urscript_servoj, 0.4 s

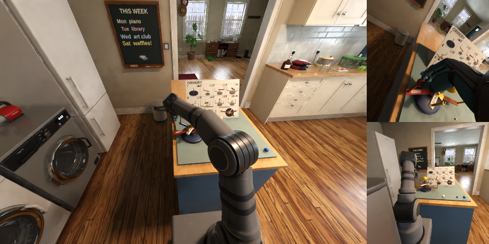R joints -5 23 22 79 -38 51 64, 585 155 1036, 6 13 -99, 93 -37 1, 1, tips 13 34 104, 20 47 105, 5 47 104. Torso joints 496. Base. Head -5 39. Camera 24 151 1479, 77 -7 -63, -9 -100 0
servoj([-0.0854, 0.4095, 0.3794, 1.3780, -0.6597, 0.8936, 1.1146])
rq_move(251)
set_thumb([0.013, 0.034, 0.104])
set_index([0.020, 0.047, 0.105])
set_middle([0.005, 0.047, 0.104])
set_torso([0.496])
set_base([0.000, 0.000, 0.0000])
set_head([-0.0858, 0.6872])

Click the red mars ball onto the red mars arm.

servoj([-0.0842, 0.4096, 0.3841, 1.3637, -0.6469, 0.9110, 1.1007])
rq_move(174)
set_thumb([0.013, 0.021, 0.105])
set_index([0.020, 0.058, 0.105])
set_middle([0.005, 0.058, 0.105])
set_base([0.000, 0.000, 0.0002])
set_head([-0.0842, 0.6870])
